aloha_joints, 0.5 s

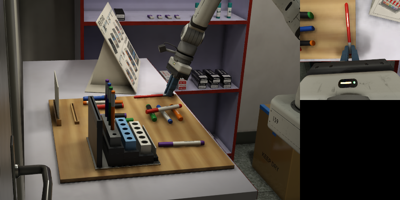R joints 67 49 102 42 29 74, 345 -497 27, 34 1 -94, 4 -100 0, 9. Torso joints 554. Base. Camera 865 1089 630, -26 -90 -36, -97 26 4
[1.175, 0.851, 1.775, 0.730, 0.502, 1.286, 0.08, 0.554, 0.000, 0.000, 0.000]

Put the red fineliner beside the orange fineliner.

[1.141, 0.766, 1.854, 0.693, 0.428, 1.208, 0.00, 0.554, 0.000, 0.000, 0.000]
